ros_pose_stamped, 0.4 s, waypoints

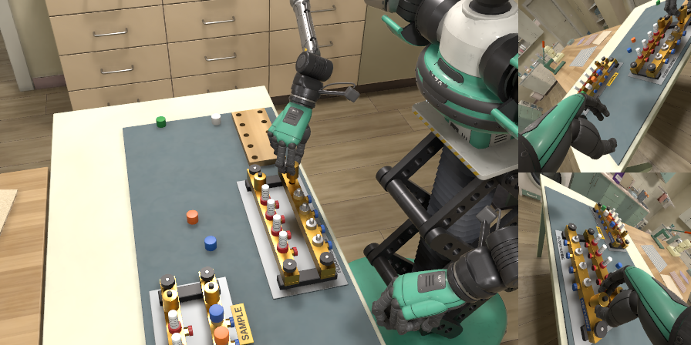R 409 -70 109, 1 0 -100, 79 62 0, 21, tips 15 29 124, 24 64 125, 6 64 125, -10 42 56, -22 42 51. L 417 418 170, 0 -1 -100, -85 53 0, 42, tips 15 -18 124, 24 -75 126, 6 -75 125, -9 -40 66, -21 -39 60. Base. Camera 821 857 945, -26 -72 -65, -94 34 0
right_pose: {position: {x: 0.4089, y: -0.0699, z: 0.1087}, orientation: {x: 0.437, y: 0.899, z: 0.000, w: 0.003}}
right_gripper: {position: 0.0208}
right_thumb: {thumb_x: 0.0154, thumb_y: 0.0286, thumb_z: 0.1243}
right_index: {index_x: 0.0238, index_y: 0.0643, index_z: 0.1249}
right_middle: {middle_x: 0.0059, middle_y: 0.0645, middle_z: 0.1250}
right_ring: {ring_x: -0.0099, ring_y: 0.0423, ring_z: 0.0558}
right_little: {little_x: -0.0218, little_y: 0.0420, little_z: 0.0505}
left_pose: {position: {x: 0.4171, y: 0.4185, z: 0.1699}, orientation: {x: 0.487, y: -0.873, z: 0.003, w: 0.002}}
left_gripper: {position: 0.0418}
left_thumb: {thumb_x: 0.0153, thumb_y: -0.0181, thumb_z: 0.1244}
left_index: {index_x: 0.0240, index_y: -0.0749, index_z: 0.1255}
left_middle: {middle_x: 0.0063, middle_y: -0.0749, middle_z: 0.1249}
left_ring: {ring_x: -0.0095, ring_y: -0.0400, ring_z: 0.0656}
left_little: {little_x: -0.0209, little_y: -0.0393, little_z: 0.0597}
base: {forward: 0.0000, left: 0.0000, turn_left: 0.000}

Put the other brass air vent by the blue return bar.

right_pose: {position: {x: 0.4092, y: -0.0697, z: 0.0986}, orientation: {x: 0.437, y: 0.899, z: 0.000, w: 0.003}}
right_gripper: {position: 0.0059}
right_thumb: {thumb_x: 0.0158, thumb_y: 0.0423, thumb_z: 0.1204}
right_index: {index_x: 0.0227, index_y: 0.0576, index_z: 0.1230}
right_middle: {middle_x: 0.0058, middle_y: 0.0578, middle_z: 0.1223}
right_ring: {ring_x: -0.0104, ring_y: 0.0419, ring_z: 0.0564}
right_little: {little_x: -0.0215, little_y: 0.0420, little_z: 0.0504}
left_pose: {position: {x: 0.4171, y: 0.4187, z: 0.1699}, orientation: {x: 0.487, y: -0.873, z: 0.003, w: 0.002}}
left_gripper: {position: 0.0414}
left_thumb: {thumb_x: 0.0151, thumb_y: -0.0182, thumb_z: 0.1244}
left_index: {index_x: 0.0234, index_y: -0.0742, index_z: 0.1255}
left_middle: {middle_x: 0.0064, middle_y: -0.0751, middle_z: 0.1249}
left_ring: {ring_x: -0.0095, ring_y: -0.0401, ring_z: 0.0657}
left_little: {little_x: -0.0208, little_y: -0.0393, little_z: 0.0597}
base: {forward: 0.0000, left: 0.0002, turn_left: 0.000}
